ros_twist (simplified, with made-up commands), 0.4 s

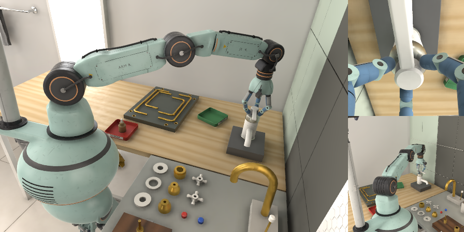R 332 -620 180, 0 0 -100, 60 80 0, 36, tips 0 -24 146, 25 14 146, -23 14 146. Base. Camera -609 -526 696, 81 22 -54, 29 -96 4

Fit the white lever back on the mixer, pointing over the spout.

twist: {linear: {x: 0.000, y: 0.000, z: 0.005}, angular: {x: 0.00, y: 0.00, z: 0.00}}
gripper: {position: 0.039}
thumb: {thumb_x: 0.000, thumb_y: -0.009, thumb_z: 0.000}
index: {index_x: -0.004, index_y: -0.001, index_z: 0.000}
middle: {middle_x: -0.001, middle_y: -0.001, middle_z: 0.000}
cmd_vel: {linear: {x: 0.000, y: 0.000}, angular: {z: 0.000}}
